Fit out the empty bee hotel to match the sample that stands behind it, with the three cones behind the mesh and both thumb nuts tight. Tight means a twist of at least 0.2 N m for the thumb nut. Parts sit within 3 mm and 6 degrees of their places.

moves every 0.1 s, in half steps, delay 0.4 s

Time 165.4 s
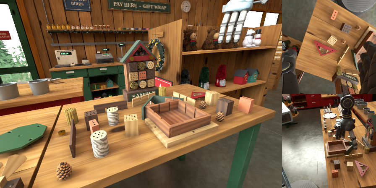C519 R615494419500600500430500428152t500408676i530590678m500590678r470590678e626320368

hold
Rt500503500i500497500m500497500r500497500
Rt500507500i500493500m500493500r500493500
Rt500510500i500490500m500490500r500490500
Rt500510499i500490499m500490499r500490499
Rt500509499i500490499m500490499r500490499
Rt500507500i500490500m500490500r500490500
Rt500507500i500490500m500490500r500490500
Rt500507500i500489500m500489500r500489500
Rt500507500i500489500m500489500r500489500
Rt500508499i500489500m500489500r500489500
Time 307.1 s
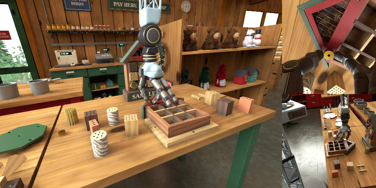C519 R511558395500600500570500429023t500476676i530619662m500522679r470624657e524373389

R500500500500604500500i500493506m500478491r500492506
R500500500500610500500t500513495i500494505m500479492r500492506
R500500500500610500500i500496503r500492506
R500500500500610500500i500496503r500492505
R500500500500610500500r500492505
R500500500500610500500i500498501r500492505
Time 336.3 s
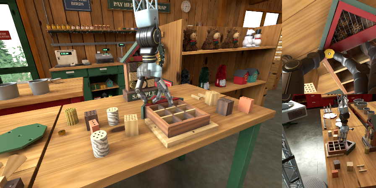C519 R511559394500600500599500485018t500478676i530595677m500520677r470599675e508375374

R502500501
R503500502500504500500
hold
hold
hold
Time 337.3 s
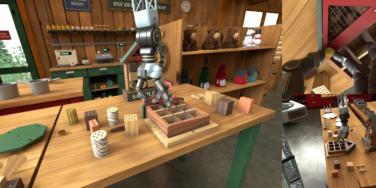C519 R511559395500600500590500457018t500479676i530595677m500519677r470599675e506376372

hold
R507500504501532498500t500525488i500501499m500467483r500498501
R507500504501562498500t500527486m500464480r500497501
R509500505501552498500t500529486m500463480
Ri500499500
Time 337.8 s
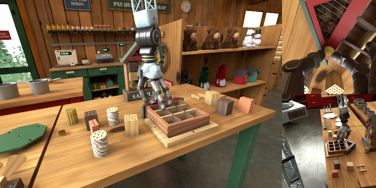C519 R510559394499600500574500432013t500479675i530595677m500516676r470598675e506376371

R519500507501504498500m500468481
hold
hold
hold
R519502507499532497500e497504498
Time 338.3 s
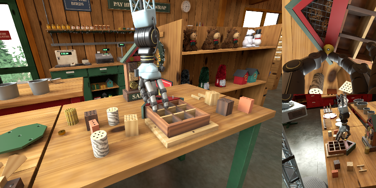C519 R508559394499600500551500414002t500483674i530595676m500508674r470595676e505376369

R521502508499560497500e497504498
R522502506501552498500e498504499
R523502504501524498500e502502504
R526502504e503504507
Rt500525488m500473483e501506505
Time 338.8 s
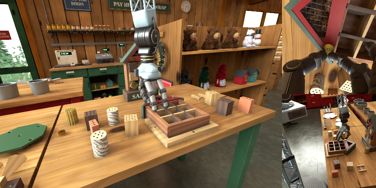C519 R508559394499600500544500410000t500483674i530594676m500507674r470595676e505376370

hold
Rt500492503i500526485m500517506r500530481
R527502502t500488503i500531481m500521506
Rt500486502i500522486m500525506
R528500500t500486501i500510492m500532506
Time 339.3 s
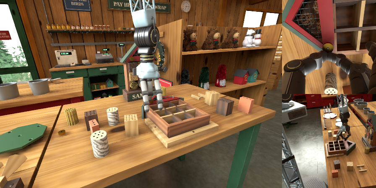C519 R508558395498600500523500403000t500486673i530594676m500503672r470595676e504376369

Rm500533505
R529500498m500535506
R518500497499480497500m500520503
R499498497501448498500m500497500
R496500495501422498500m500489499
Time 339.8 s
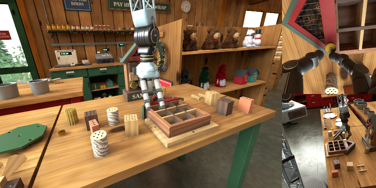C519 R507558395498600500522501402015t500473676i530622659m500511673r470623658e504375369

R498500499500412500500
R502500501500412500500
R502500501500412500500
R500500500500410500500m500499500
R500498500500410500500m500499500e528496531
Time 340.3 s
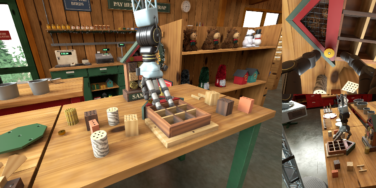C519 R511558395500600500550500413045t500468676i530624657m500536678r470624658e505375370

R502498501500406500500
R502500501500400500500
R502500501500394500500
R500500500500394500500
R500500500500392500500
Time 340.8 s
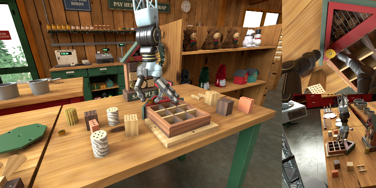C519 R511558395500600500597500475040t500468676i530624657m500531678r470624658e509374375

R501500498500400500500
R500500500500436500500
R500500500500474500500
hold
hold
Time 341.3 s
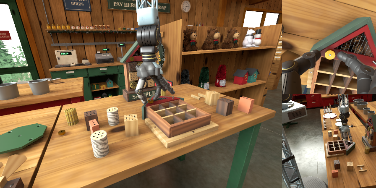C519 R511558395500600500579500562040t500468676i530625657m500531678r470624658e516373382

hold
hold
hold
hold
R502500501
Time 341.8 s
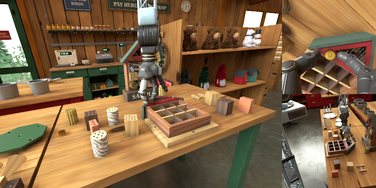C519 R511558395500600500557500582040t500468676i530624657m500531678r470624658e517373383

hold
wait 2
R500500500500512500500
R502498501500522500500
R502498501500526500500
R504498500500522500500
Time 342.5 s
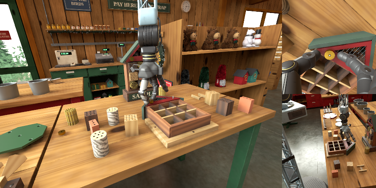C519 R511558395500600500557500582040t500468676i530624657m500531678r470624658e518373383

R503498499500514500500
hold
hold
hold
R500506500t500504500m500497500
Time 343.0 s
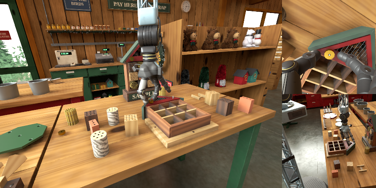C519 R511558395500600500569500572040t500468676i530624657m500531678r470624658e518373383

R500510500t500505500m500495500
R500510500t500505500
Rt500505500m500495500
Rt500505500m500495500
Rt500505500m500495500
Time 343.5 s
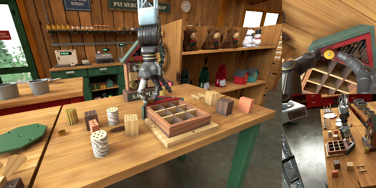C519 R512558395500600500571500570039t500468676i530624657m500530678r470624658e518373383

Rt500505500m500500499
Rt500505500m500501500
Rt500505500
R502502501500504500500t500503500
R502502501500528500500t500507497i500499501m500489496r500499500
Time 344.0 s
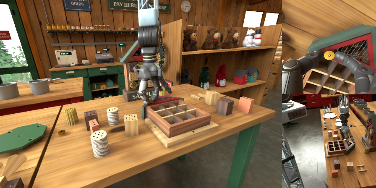C519 R512559395500600500571500570026t500475676i530624657m500524678r470624658e518374384

R502502501500550500500t500514494i500495504m500478492r500496503
R501502503501544498500t500519492i500491507m500472488r500492506
Ri500492506r500493505
Rt500519492i500492506r500495503
Rt500518493i500492505r500498501
Ri500492505r500501499
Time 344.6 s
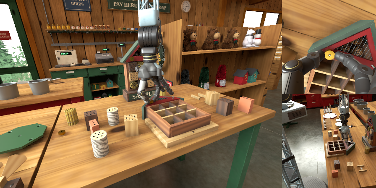C519 R512559395500600499582501557021t500478676i530623659m500523677r470619662e518374384

R502500501500518500500t500526488i500492505m500463482
R502502501500550500500t500528486i500492505m500460479
R502502501500558500500i500492505m500460479r500505497
R500502500500536500500t500528486i500492504
Ri500494503m500460479r500504497
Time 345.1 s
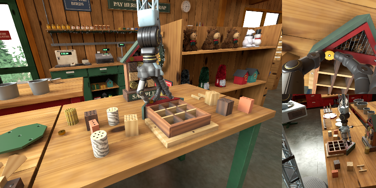C519 R512559395500600500587500550019t500479675i530609668m500521677r470604673e517374382

Rt500528487i500495502
hold
R502502501500506500500i500498501r500496502
R502502501500534500500
R502502501500560500500r500494503e481504482
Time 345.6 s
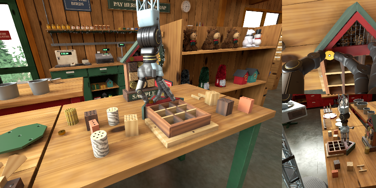C519 R511559395500600500598500522018t500480675i530599675m500521677r470607671e516374382

R500502500500550500500r500495503
R500502500501524498500r500495502
hold
hold
Rr500496501
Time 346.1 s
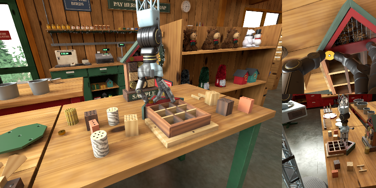C519 R511559395500600500600500509018t500480675i530595676m500521677r470604672e515375380

Rt500514494m500478491r500498501
R503500499t500501500m500499500r500501500
Rt500499500m500500501
Rm500501500
R500500500t500500499
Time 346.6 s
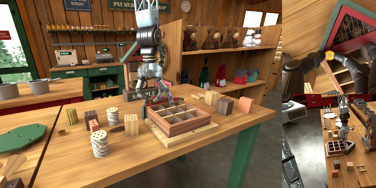C519 R511559395500600500600500493018t500480675i530595676m500521677r470597675e512375377

Rt500500499
R500488500t500496500i500502499m500504500r500502499
R500468500t500489500i500515492m500510500r500514492
R487448495500490500500t500486500i500519489m500511500r500516490
R463442485500472500500t500491500i500519488m500506500r500516489
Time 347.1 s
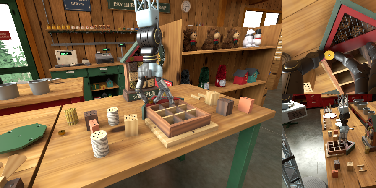C519 R512559395500600500600500492023t500477675i530595676m500523678r470598675e512375378

R434454475500454500500t500496501i500515489r500514489
R413478470500438500500i500511491r500510492
R405498467500430500500i500507494r500507495
R404504466500428500500i500504497r500504497
R402502465500428500500
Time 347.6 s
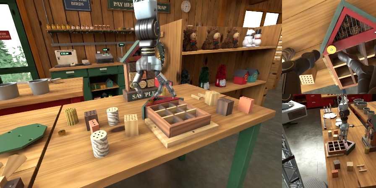C519 R509550394500600500600500500045t500465675i530612666m500533678r470613666e508368369

R401502467500428500500
R402504465500428500500r500503497
R401504467500430500500r500504496
R401502467502430501500
R402500465502428501500
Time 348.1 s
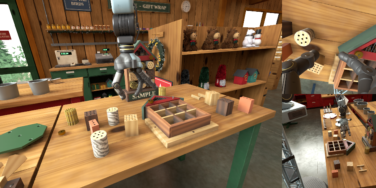C519 R485548386500600500583500556046t500464676i530625657m500533678r470623658e495369350

R404502466500428500500r500504496
R403502468500430500500
R403502468499430502500
R402502465499428502500e484530472
R402500465499428502500e485532475
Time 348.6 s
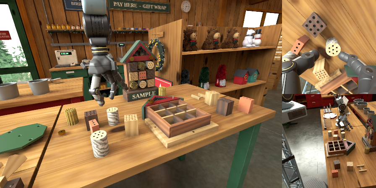C519 R461548377500600500533500594046t500464676i530624657m500533678r470622660e487374336

R402502465502430501500e484538479
R405502467502432501500e490534489
R414502472499438502500e491538492
R432508478499450502500e493536496
R457518486499468502500
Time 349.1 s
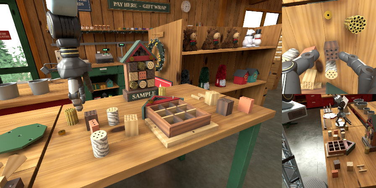C519 R436549369501600500471501596046t500464676i530624657m500533678r470622660e482382328

R481520493501486503500
R496512500501496503500
hold
R500500500
R500500500
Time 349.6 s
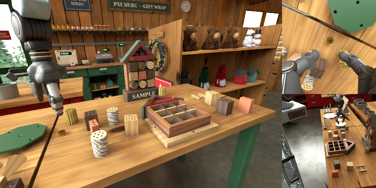C519 R417551362501600500429501571046t500464676i530624657m500533678r470622660e480392326

R500504500t500502500r500503497
R500518500
R500538500t500507498i500499501m500491498r500501499
R500566500t500502500i500500499m500500501r500503497
R500582500500502500500t500502500m500500501
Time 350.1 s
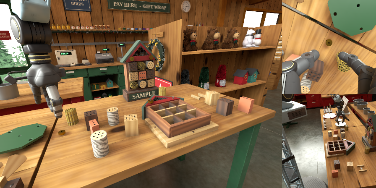C519 R416553362500600500428500569046t500464676i530624657m500533678r470622660e480393326

R500584500t500499500i500502498m500501501r500505496
R500572500500500500500t500499500i500503497r500503497
R500552500i500503497r500504496
R500534500i500505496r500502498
R500516500
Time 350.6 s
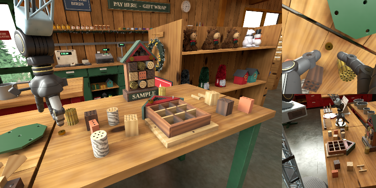C519 R416564362500600500428500570040t500468676i530621660m500531678r470620661e479404327

Ri500505496
hold
hold
Rt500503500m500497500
Rt500504500m500496500
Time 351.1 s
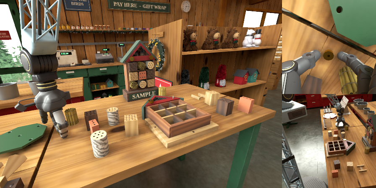C519 R416576362501600500428500570040t500467676i530622659m500530678r470625657e479416328

hold
Rt500504500m500496500
Rt500504500m500496500
Rt500504500
Rt500504500m500496500
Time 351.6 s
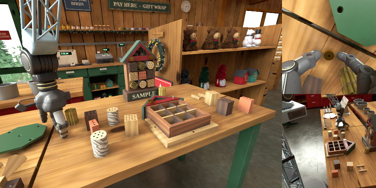C519 R416576362500600500428500570036t500469676i530625657m500528678r470625657e479416328

Rt500505500m500496500
Rm500496500
Rt500505500m500496500
Rt500505500m500496500
Rt500505500m500496500
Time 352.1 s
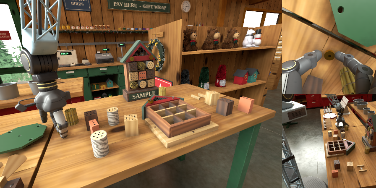C519 R416576362501600499428501570029t500471676i530625657m500523678r470625657e479416328

Rt500501500m500499500
Rt500506498i500497502m500492497r500497503
Rt500511496i500494505m500485494r500493506
Rt500515495i500493506m500481492r500493506
R499494502i500492506r500492506
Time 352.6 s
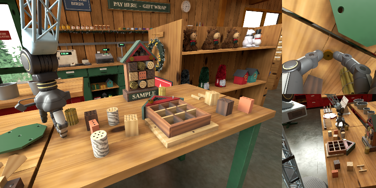C519 R416576362501600499428501570023t500474676i530625657m500520678r470625657e479416328

R499472502i500492506m500482493r500492506
R499440502i500492506r500492506
R500406500i500492505m500481492r500492505
R508390502500496500500i500492505r500492505
R523386509500490500500i500492505r500492505
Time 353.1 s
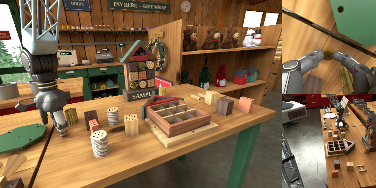C519 R416575362501600500428501570019t500475675i530616664m500518677r470616664e479416328

R553410520499474497500i500492505r500492505
R589450534499456497500i500492504r500493504
R617486542499444497500
R624500546498440499500
R622502545498440499500i500497501
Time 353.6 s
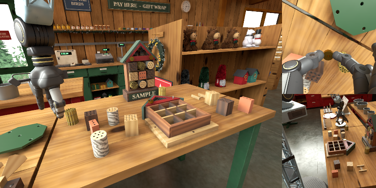C519 R419552363499600500425499566019t500476675i530604672m500518677r470604672e480394328

R625502544499440497500
R622502545501440498500
R622502545500438500500
R623504543498440499500
R624502546499440497500
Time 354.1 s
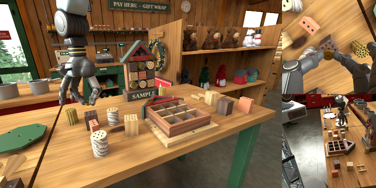C519 R447548373500600500403500523019t500476675i530596676m500518677r470599675e490376345

R622502545499440497500
R623502543499440497500
R623504543500440500500
R622502545500440500500
R622502545498440499500
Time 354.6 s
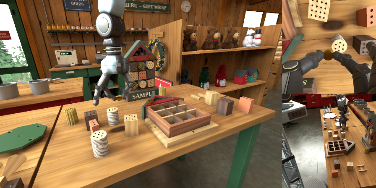C519 R475549383500600500403500474019t500476675i530595676m500518677r470599675e505369366

R621502544499440497500
R622504545500440500500
R622502542500442500500
R620502541500444500500
R611502540501448498500
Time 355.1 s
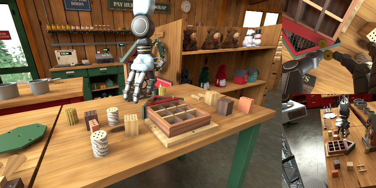C519 R509549395500600500434500425019t500476675i530595676m500518677r470599675e522366384

R585510529501458498500
R552520519501476498500
R521524508500490500500
hold
hold
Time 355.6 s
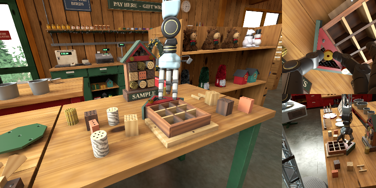C519 R538550406500600500478500402019t500476675i530595676m500518677r470599675e540365396

hold
hold
R500500500500498500500
hold
R501502498
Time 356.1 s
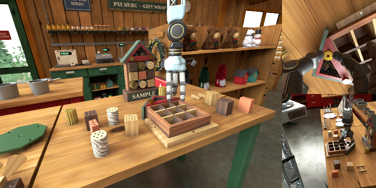C519 R542554407500600500486500401019t500476675i530595676m500518677r470599675e542369399

R498504496
R497506498
R497504498
R501506498
R501508498
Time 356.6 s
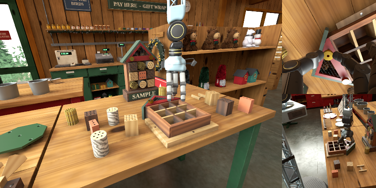C519 R542554407500600500487500401019t500476675i530595676m500518677r470599675e542369399

R500510500
R500510500
R500510500
R500512500
R500510500
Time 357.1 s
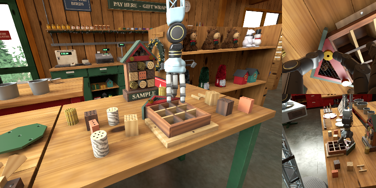C519 R542556407500600500487500401019t500476675i530595676m500518677r470599675e540371399

hold
R498502499
hold
hold
R498504499500546500500
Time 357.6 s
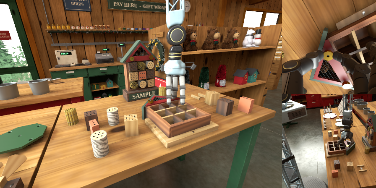C519 R542558407500600500487500401019t500476675i530595676m500518677r470599675e539373399

R497504501500592500500
R497502501500618500500
R497502501500620500500
R497504501500620500500
R497504501500620500500
R497502501501618503500
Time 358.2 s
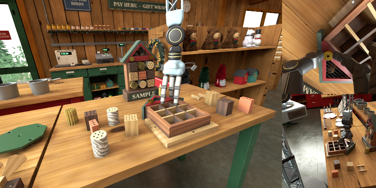C519 R542558407500600500449500414019t500476675i530595676m500518677r470599675e540373400

R499502502501618503500
R499504502500620500500
R499504502500620500500
R501504503500620500500
R501504503499618502500
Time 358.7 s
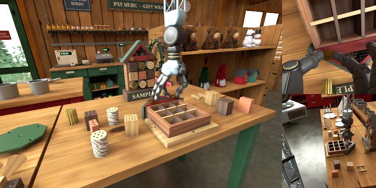C519 R541558407500600500400500499019t500476675i530595676m500518677r470599675e543373401

R502504501499618502500
R502504501499620502500
R502504501500620500500
R503504499500620500500
R503504499500618500500
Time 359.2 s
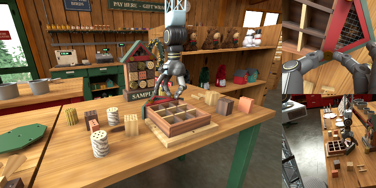C519 R541558408500600500448500586019t500476675i530595676m500518677r470599675e545373402

R503504499499618502500e534504518
R501504498499618502500
R502504497500620500500e555508525
R502504497500620500500
R502504497500620500500e595516540
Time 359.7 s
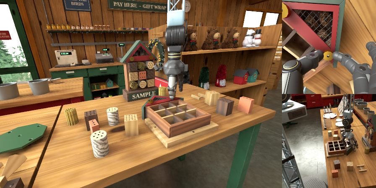C519 R542558408500600500547500588019t500476675i530595676m500518677r470599675e548373404

R502504497499616502500
R501504498499608502500
R499504497499574502500
R499504497500534500500
R499504497500508500500
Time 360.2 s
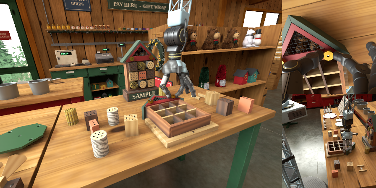C519 R542558408500600500600499504019t500476675i530595676m500518677r470599675e563375411

hold
hold
R500502500t500507498m500488496
Rt500501500m500498500
R499500497t500499500m500501500
